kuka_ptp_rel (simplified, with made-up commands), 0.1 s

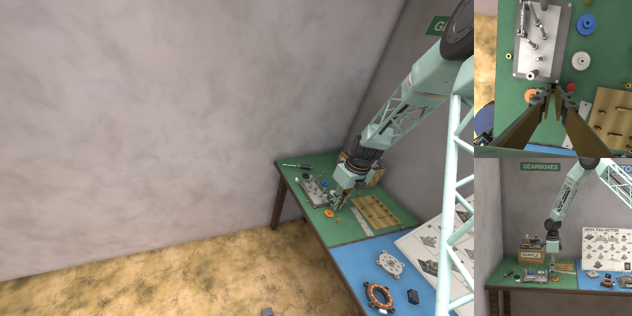R joints -10 48 105 -1 28 -35, 779 135 852, -1 -1 -100, 71 -70 0, 10. Torso joints 158. Camera 53 255 1598, 66 41 -63, 53 -85 0

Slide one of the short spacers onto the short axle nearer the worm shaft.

PTP_REL {A1 -0.30, A2 -0.28, A3 -2.25, A4 -0.01, A5 2.53, A6 0.31}
GRIP(0.0)
